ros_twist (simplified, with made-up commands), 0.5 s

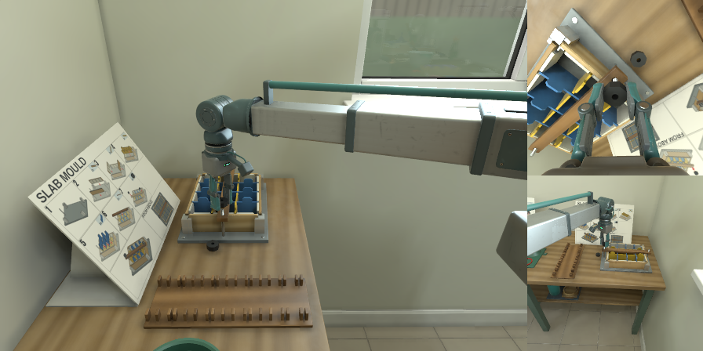R 405 736 121, 0 0 -100, -76 65 0, 28. Base. Camera -334 623 567, 89 1 -45, 1 -100 1

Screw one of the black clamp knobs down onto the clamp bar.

twist: {linear: {x: 0.000, y: 0.001, z: -0.034}, angular: {x: 0.00, y: 0.00, z: 0.00}}
gripper: {position: 0.000}
cmd_vel: {linear: {x: 0.000, y: 0.000}, angular: {z: 0.000}}
